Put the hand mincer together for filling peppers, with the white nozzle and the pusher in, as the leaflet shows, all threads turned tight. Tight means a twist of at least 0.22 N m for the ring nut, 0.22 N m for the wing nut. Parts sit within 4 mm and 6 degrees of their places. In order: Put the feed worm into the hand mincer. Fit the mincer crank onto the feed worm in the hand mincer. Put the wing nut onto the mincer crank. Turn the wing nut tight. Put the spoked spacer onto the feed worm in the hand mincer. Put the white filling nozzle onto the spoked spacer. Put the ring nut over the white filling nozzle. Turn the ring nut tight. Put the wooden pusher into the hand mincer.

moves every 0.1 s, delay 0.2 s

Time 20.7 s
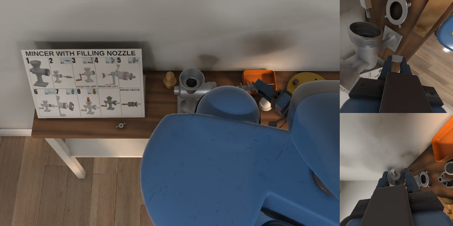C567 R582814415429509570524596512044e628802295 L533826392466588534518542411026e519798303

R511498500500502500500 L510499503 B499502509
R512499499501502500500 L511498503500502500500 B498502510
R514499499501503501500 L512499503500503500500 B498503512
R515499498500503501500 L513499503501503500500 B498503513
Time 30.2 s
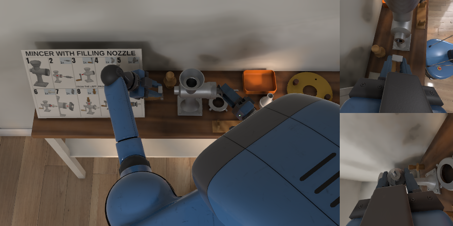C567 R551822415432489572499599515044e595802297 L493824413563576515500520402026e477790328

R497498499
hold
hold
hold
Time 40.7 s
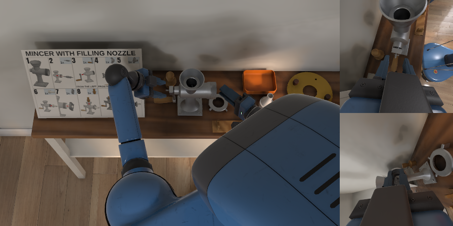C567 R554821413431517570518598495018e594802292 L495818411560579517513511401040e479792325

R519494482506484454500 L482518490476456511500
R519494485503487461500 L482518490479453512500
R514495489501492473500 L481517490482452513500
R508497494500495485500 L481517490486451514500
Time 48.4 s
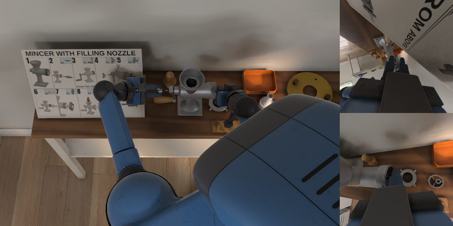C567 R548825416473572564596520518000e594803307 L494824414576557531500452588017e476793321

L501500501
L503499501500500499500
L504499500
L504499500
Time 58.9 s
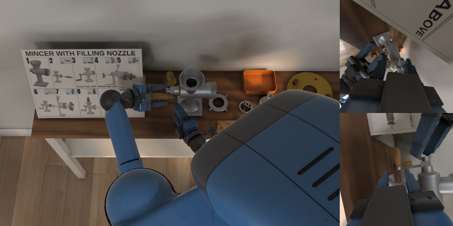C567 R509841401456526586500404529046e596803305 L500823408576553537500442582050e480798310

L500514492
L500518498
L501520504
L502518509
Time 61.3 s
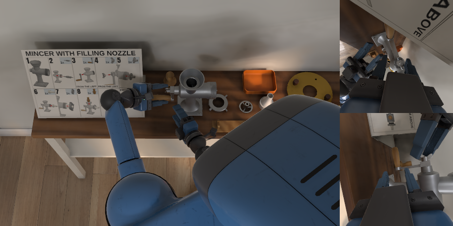C567 R509842401456527586500404529046e596803305 L500825411577552537500442582050e479797313

R496500502 L500496494
R491501505 L500494489
R484502510 L501497495
R478503514 L501500504500501499500
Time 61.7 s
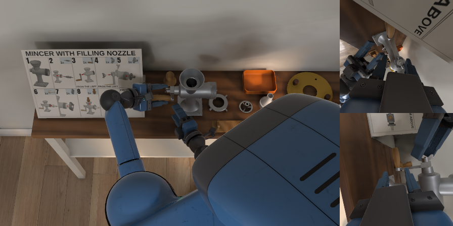C567 R507842403456527586500404529046e594803306 L500823409577552537500442582050e480798311

R476504517 L501502511500501498500
R477505518 L501503514500501498500
R482505519 L502502512500501498500
R487505519 L501501509
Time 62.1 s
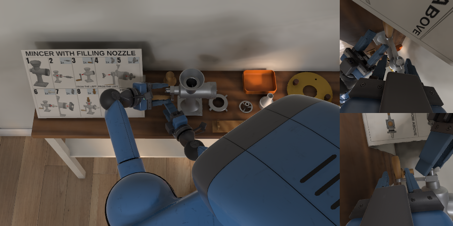C567 R497844410456526586500404529046e584802314 L500824413578551536500442582050e479796315

R490505516 L501500505
R493504513
R495503509
R497502505
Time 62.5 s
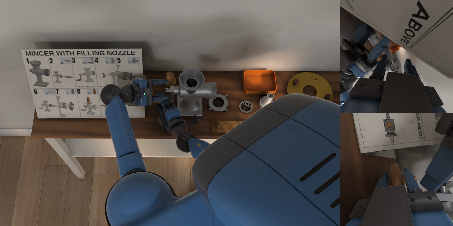C567 R492846417456526586500404529046e576800321 L501824415579550536499442582050e478795318

hold
hold
R501500500
hold
hold
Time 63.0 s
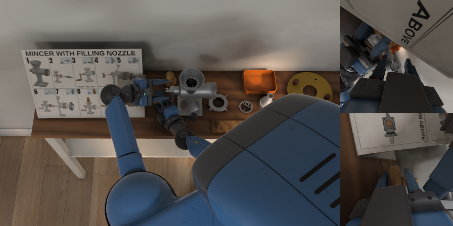C567 R492847419456527586500404529046e575799322 L501824415579550536499442582050e478795318

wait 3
R501499499 L501499498
R502498498 L502498497
R501498498
hold
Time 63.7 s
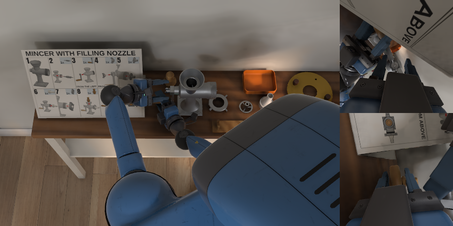C567 R492846418456527586500404529046e575799322 L501824415579550536499442582050e479795317

hold
R500500500500500500460 L500500501500501500460
R500500500500500500460 L500500500500501500460
R500500500500500500460 L500499500500500500460
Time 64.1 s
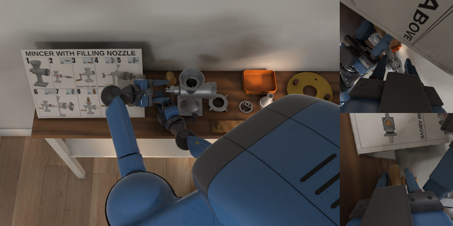C567 R492846418456527586500404529046e575799321 L501824415579550535500442582050e479795317

L500499500500499500460
R500499500500500500463 L500500500500500500468
hold
L500499500
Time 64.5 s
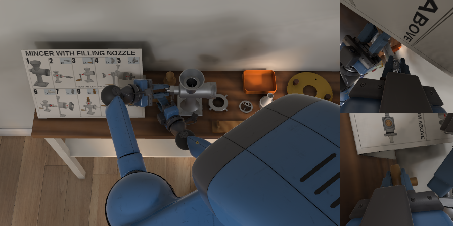C567 R492846418456527586499404530026e575799321 L501824415579550535500442582017e479795317

R500500497497500500500 L500499500503500500500
R501501492491500500500 L500499500508500500500
R501501488487500500500 L500499500511500500500
R501500486485500500500 L500499500512500500500
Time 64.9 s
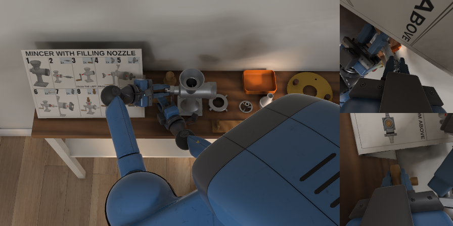C567 R492847417456532584500406535026e577800320 L501824415579548538500438579017e479796316

R500499485484500500500 L500498500513500500500
R500499485483500501500 L500498500514500500500
R501497482479500500500 L500498501517500499500
R501495478474501500500 L500498501521500499500
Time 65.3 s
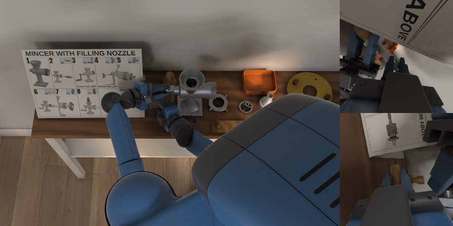C567 R492847411456551574500417556026e579801318 L501824415579540547500424565017e480798312

R500492476471501501500 L500497501523500500500
R500490476471500500500 L500497500522499500500
R500490480476499500500 L500498500519499500500
R500491486483500500500 L500498501514500500500
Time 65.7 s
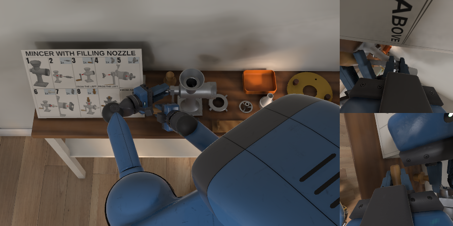C567 R492844401456576548500447585026e578800320 L501823415579523557499408538017e481799307

R500494492490500500500 L500498501509501501500
R500497495
hold
hold
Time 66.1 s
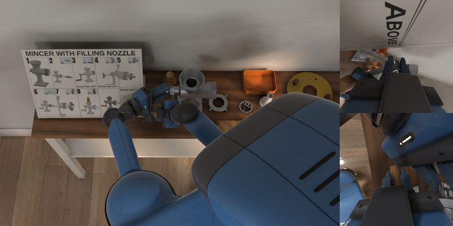C567 R492842398457583535499461592026e576799323 L501823416579516559499404527021e481799306

L500498500502500500533
hold
hold
hold
hold
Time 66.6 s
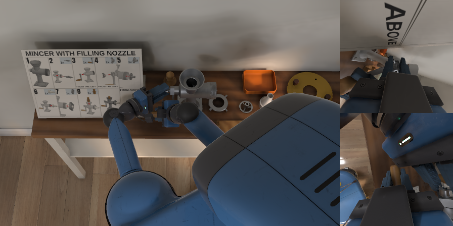C567 R492842397456583534499462593026e576799323 L501822416579515559499404526034e481799306

hold
R500501502504500500500 L499499498
R500505507511501500500 L496498496
R500508513519501500500 L491497491
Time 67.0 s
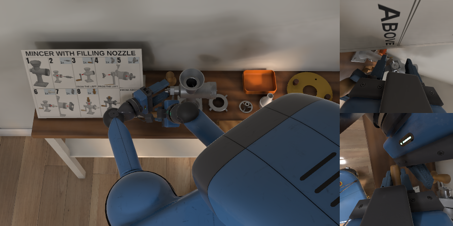C567 R492842398456582537499459591026e576799323 L501822415579515560499403526054e481799306

R501510520527500500500 L485494485
R501509524530500501500 L484492483
R501505523529500501500 L489494487
R501503521527500500500 L493495491
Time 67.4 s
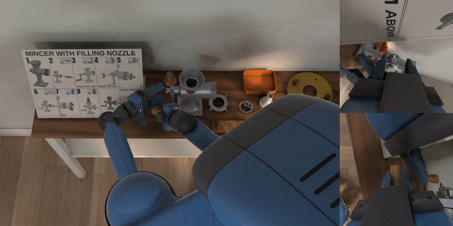C567 R492846406457566562500431573026e579801319 L495820410579515560499403526054e481800302

R500501519523500501500 L497497494
R500499515519500501500
R500499509512499500500
R500499503505499500500 L500499500
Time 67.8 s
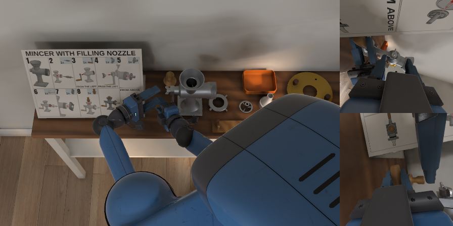C567 R492847414457541580500411545026e578800319 L493819407579515560499403526054e481801300

hold
hold
R500499499500500500518 L501499500500500500491
hold
hold
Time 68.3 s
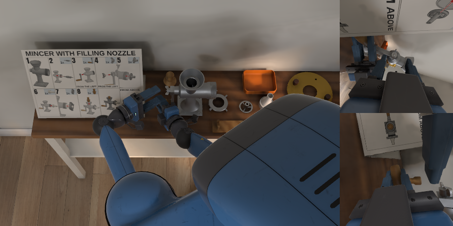C567 R492847415456538582500409542026e578800319 L493819408579515560499403526054e481801301

L500500499
hold
hold
hold
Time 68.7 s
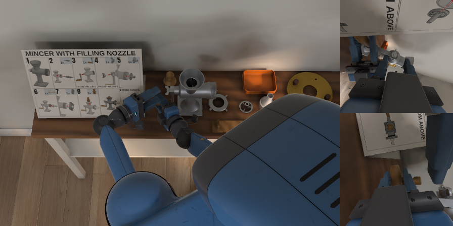C567 R492847415456537582500409542044e578800319 L493819407579515560499403526045e481801301

R501500498 L498499498501502504500
R503498496 L494497494503504509500
R506495489 L488494487506508517500
R510491481 L483493480509513525500
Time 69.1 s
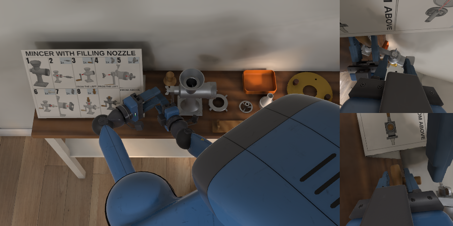C567 R493846413456537582500409542044e579801319 L492818406580521557510403522045e481801301

R517490476499502502500 L483493481508513524500
R524490475496504504500 L487495486505509518500
R535492478491508509500 L493497493502505510500
R546495484487514515500
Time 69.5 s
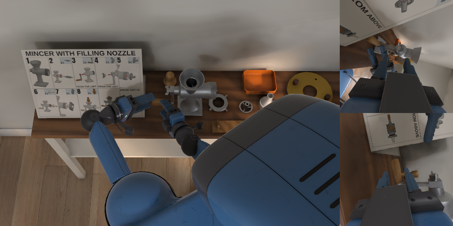C567 R500842404457539582503410544044e588803310 L485816399579539548540409509045e479800302

R554497492483520519500 L500500500500501501500
R557498498481523521500
R558498503481526521500
R559499506482527521500
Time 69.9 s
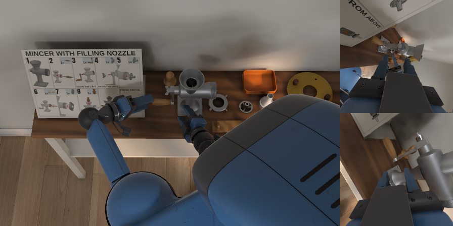C567 R522841400468549581539429559044e601802300 L485816398578542546543410508045e478800302

R559498509483528521500
R558498511485529520500
R558498512486530519500
R559498511486529518500
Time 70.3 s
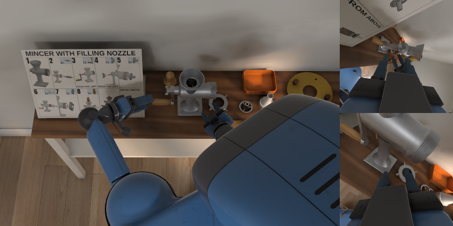C567 R548840403483562577579463548044e604801293 L485816398578542546543410508045e478800302

R557498510488528516500
R555498509489527515500
R544498507491522511500
R530498505494515507500
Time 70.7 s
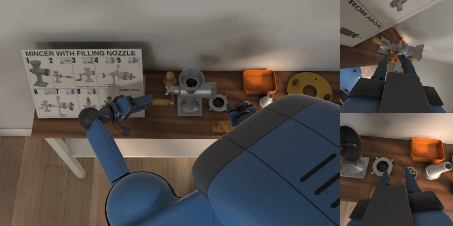C567 R572839407495573568599492515044e599802291 L485816398578542546543410508045e478800302

R516499503497508504500
R506500501499504501500
hold
hold
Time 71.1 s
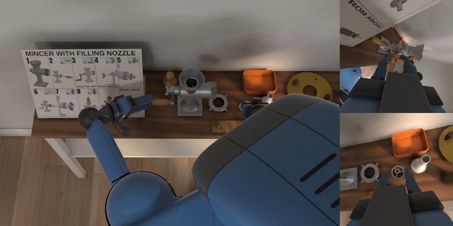C567 R580839408500577564600500500044e597802293 L485816398578542546543410508045e478800302

hold
R500502502500500500496
R500506504
R500511506
R499514508501500500500
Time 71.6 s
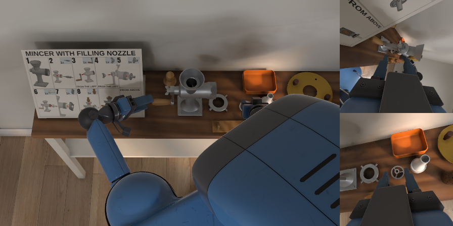C567 R580840409500577564600500500044e597802294 L485816398578542546543410508045e478800302

R499515509
R500515508
R500514506
R500511505
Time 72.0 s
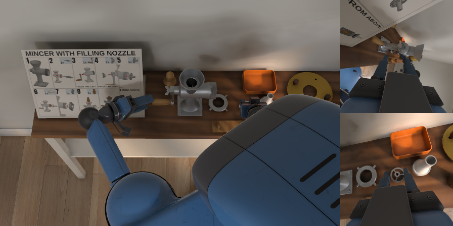C567 R580847413500577564600500500040e597802297 L485816398578542546543410508045e478800302

R500507504
R500504502
hold
hold
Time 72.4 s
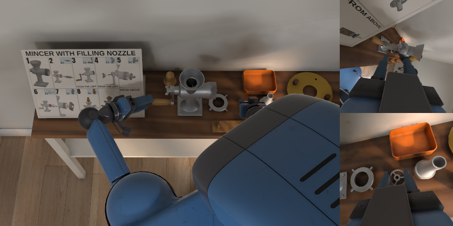C567 R580850415500576564600500500040e596803299 L485816398578542546543410508045e478800302

hold
hold
hold
R500500500500500500460
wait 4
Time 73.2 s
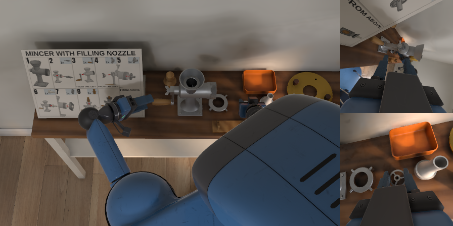C567 R580850415500576564600500500029e596803298 L485816398578542546543410508045e478800302

hold
hold
hold
R500498500
R500496500
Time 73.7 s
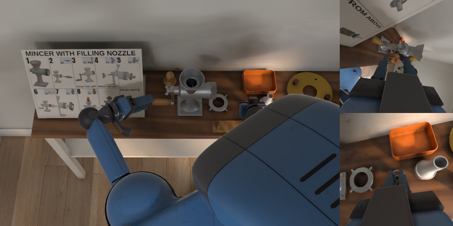C567 R580850415500576564600500500016e596803299 L485816398578542546543410508045e478800302

R500491500500500502500
R498485500499502504500
R494482500497506512500
R489483501495512523500
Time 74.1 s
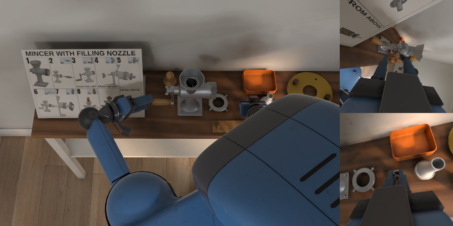C567 R580847415499577564600503499016e596803299 L485816398578542546543410508045e478800302

R485484502492516532500
R481485502489518537500
R480485501486519539500
R479484501483519539500
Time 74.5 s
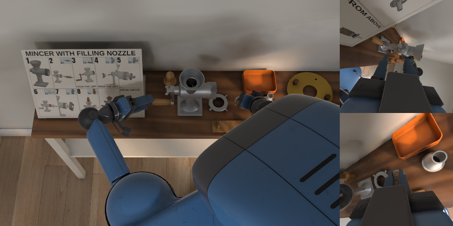C567 R573840415477579557586543474016e595803303 L485816398578542546543410508045e478800302

R479482500480518538500
R479481499478516538500
R480480499476514536500
R481480499475512534500
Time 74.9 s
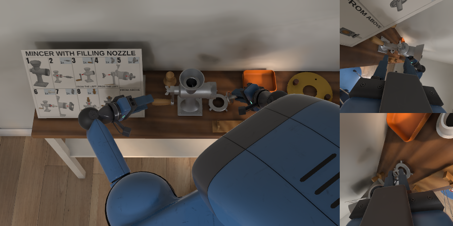C567 R564832415447572545540568438016e595803310 L485816398578542546543410508045e478800302

R484482498478509528500
R489487498484506519500
R494492499490503510500
R498496500496501504500
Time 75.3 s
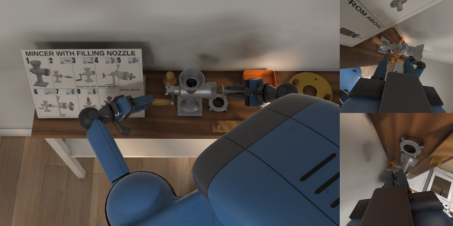C567 R557825414425558533503553415016e595802316 L485816398578542546543410508045e478800302

hold
R500500499
hold
hold
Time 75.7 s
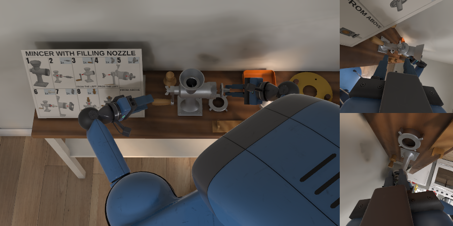C567 R557824414424556532501549413016e596802317 L485816398578542546543410508045e478800302

hold
R499500500
R498500500
R495500500501500500500
R493500500
R491499500
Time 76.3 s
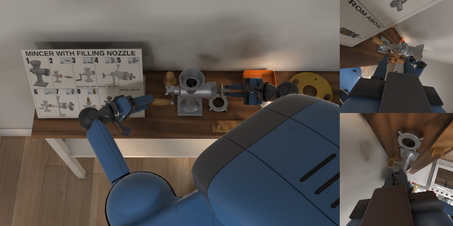C567 R556824414424556532501550413016e595802317 L485816398578542546543410508045e478800302

R491499500
R490500500
R489499499
R488499499
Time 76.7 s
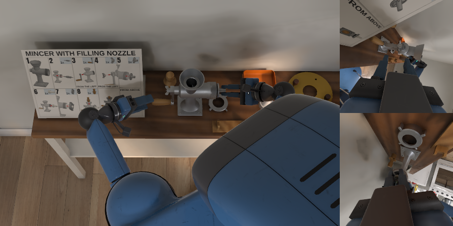C567 R551824414424556532501550414016e595802316 L485816398578542546543410508045e478800302

R487499499
R488499500
R490499500
R494499500
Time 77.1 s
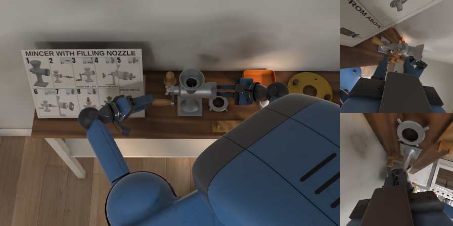C567 R547824414424556532501550414016e594802316 L485816398578542546543410508045e478800302

R496499500
hold
hold
hold
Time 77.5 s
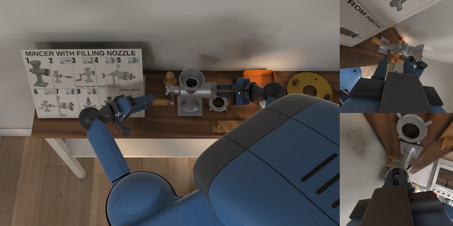C567 R545824414424556532501550414016e594802316 L485815398578542546543410508045e478800302

R497499500500500500511
hold
hold
hold
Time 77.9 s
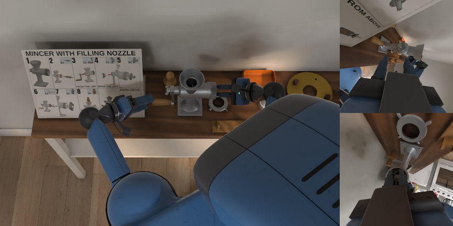C567 R545824414424556532501550413016e594802316 L485816398578542546543410508045e478800302

R498500500
hold
R499500500
R502500500
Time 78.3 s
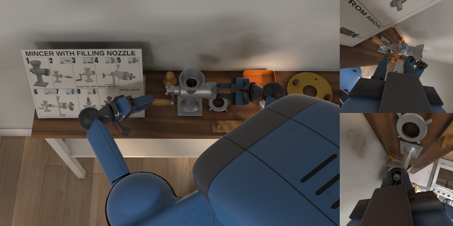C567 R545824414424556532501550414026e594802316 L485815398578542546543410508045e478800302

R508500500
R515499499
R523498498503499497500
R529497497507498492500
R534500497513497483500
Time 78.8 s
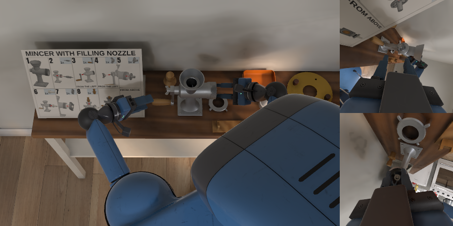C567 R549824414424556532501551414027e595802316 L485816398578542546543410508045e478800302

R538505499520494472500
R541507500523491463500
R543508500523489457500
R545508499520487455500
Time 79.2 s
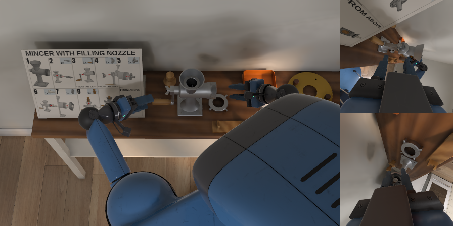C567 R565825413442569542526565429027e595803310 L485816398578542546543410508045e478800302

R546506498517485453500
R546503497513485453500
R545501497508486453500
R537500497505488460500
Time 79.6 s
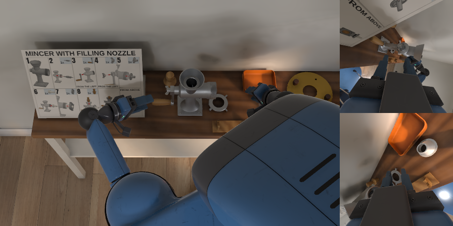C567 R585828413483581557578546458027e595803302 L485816398578542546543410508045e478800302

R525499497502491472500
R514499498501495484500
hold
R501500500
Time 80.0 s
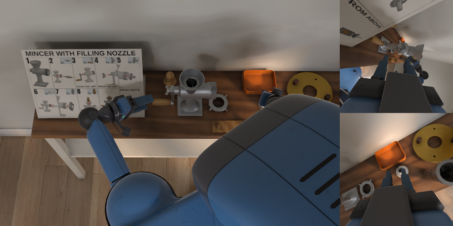C567 R599828412515577562597501475027e595802298 L485816398578542546543410508045e478800302

hold
hold
hold
R501503501500500500518
R501506502
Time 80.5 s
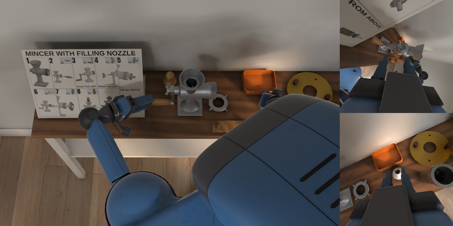C567 R599828412516577562597500475027e595802298 L485816398578542546543410508045e478800302

R502511505
R503516507
R503518508500501499500
R502516508
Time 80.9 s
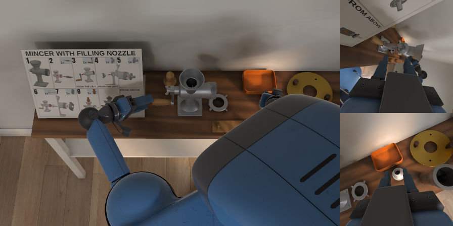C567 R600832413516577562597500475045e595803299 L485816398578542546543410508045e478800302

R501513506500500500500
R502511505
R501508503
R500504502
